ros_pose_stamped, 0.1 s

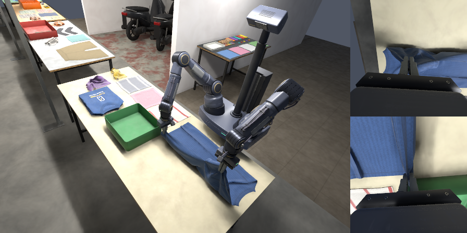R 458 -237 73, 0 0 -100, 100 1 0, 5. L 473 263 210, 9 0 -100, 0 -100 0, 4. Base. Camera 1080 519 1045, -52 -56 -64, -77 63 8
right_pose: {position: {x: 0.4580, y: -0.2373, z: 0.0730}, orientation: {x: 0.704, y: 0.710, z: 0.001, w: 0.001}}
right_gripper: {position: 0.0049}
left_pose: {position: {x: 0.4733, y: 0.2634, z: 0.2103}, orientation: {x: 0.999, y: 0.000, z: 0.044, w: 0.001}}
left_gripper: {position: 0.0037}
base: {forward: 0.0000, left: 0.0000, turn_left: 0.000}

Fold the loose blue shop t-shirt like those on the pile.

right_pose: {position: {x: 0.4607, y: -0.2373, z: 0.0733}, orientation: {x: 0.704, y: 0.710, z: 0.001, w: 0.001}}
right_gripper: {position: 0.0044}
left_pose: {position: {x: 0.4760, y: 0.2635, z: 0.2105}, orientation: {x: 0.999, y: 0.000, z: 0.044, w: 0.000}}
left_gripper: {position: 0.0000}
base: {forward: -0.0011, left: 0.0000, turn_left: 0.000}
